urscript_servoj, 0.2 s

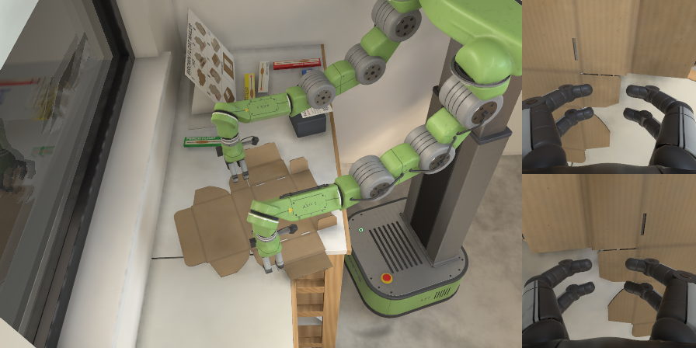R joints -4 33 30 35 144 121 52, 647 -139 28, 0 9 -100, -2 100 9, 42, tips 18 -29 131, 18 29 131, -18 29 131, -18 -29 131. L joints 4 32 33 33 48 -122 -50, 644 208 27, 0 -10 -100, -1 100 -10, 42, tips 18 29 131, 18 -29 131, -18 -29 130, -18 29 130. Torso joints 688. Base. Camera 787 946 1302, -13 -63 -76, -95 29 -8
servoj([-0.0612, 0.5754, 0.5321, 0.6113, 2.5087, 2.1182, 0.9018]) # right
rq_move(171) # right
set_thumb([0.018, -0.029, 0.131]) # right
set_index([0.018, 0.029, 0.131]) # right
set_middle([-0.018, 0.029, 0.131]) # right
set_ring([-0.018, -0.029, 0.131]) # right
servoj([0.0620, 0.5522, 0.5792, 0.5808, 0.8309, -2.1278, -0.8725]) # left
rq_move(170) # left
set_thumb([0.018, 0.029, 0.131]) # left
set_index([0.018, -0.029, 0.131]) # left
set_middle([-0.018, -0.029, 0.130]) # left
set_ring([-0.018, 0.029, 0.130]) # left
set_torso([0.688])
set_base([0.000, 0.000, 0.0000])

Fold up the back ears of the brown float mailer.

servoj([-0.0657, 0.5715, 0.5066, 0.6066, 2.5421, 2.0586, 0.9373]) # right
set_thumb([0.018, -0.029, 0.130]) # right
servoj([0.0586, 0.5490, 0.5554, 0.5721, 0.7934, -2.0654, -0.9088]) # left
set_torso([0.686])
